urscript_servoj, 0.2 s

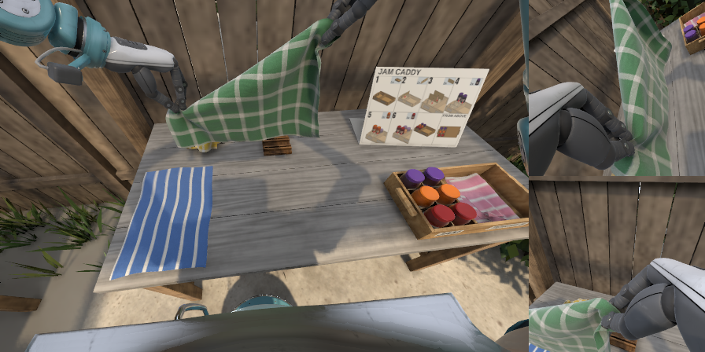R joints 83 44 -36 106 79 -85 67, 506 -145 1281, -1 64 -77, 100 2 0, 0, tips 16 41 124, 22 50 126, 4 46 125. L joints 147 40 -144 105 -31 25 148, 510 146 1163, 10 -14 -98, -58 80 -17, 0, tips 17 -36 124, 22 -50 125, 6 -47 125. Torso joints 347. Base. Camera 129 -6 1394, 60 -5 -80, -8 -100 0
servoj([1.4521, 0.7616, -0.6287, 1.8583, 1.3875, -1.4896, 1.1744]) # right
rq_move(255) # right
set_thumb([0.016, 0.041, 0.124]) # right
set_index([0.022, 0.050, 0.126]) # right
set_middle([0.004, 0.046, 0.125]) # right
servoj([2.5617, 0.6930, -2.5071, 1.8308, -0.5421, 0.4362, 2.5840]) # left
rq_move(255) # left
set_thumb([0.017, -0.036, 0.124]) # left
set_index([0.022, -0.050, 0.125]) # left
set_middle([0.006, -0.047, 0.125]) # left
set_torso([0.347])
set_base([0.000, 0.000, 0.0000])

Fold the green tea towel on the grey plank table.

servoj([1.4527, 0.7614, -0.6290, 1.8582, 1.3874, -1.4905, 1.1750]) # right
rq_move(254) # right
set_thumb([0.019, 0.074, 0.107]) # right
set_index([0.018, 0.025, 0.112]) # right
set_middle([0.005, 0.036, 0.118]) # right
servoj([2.5635, 0.6981, -2.5070, 1.8282, -0.5418, 0.4433, 2.5805]) # left
set_thumb([0.018, -0.057, 0.116]) # left
set_index([0.020, -0.040, 0.120]) # left
set_middle([0.005, -0.046, 0.123]) # left
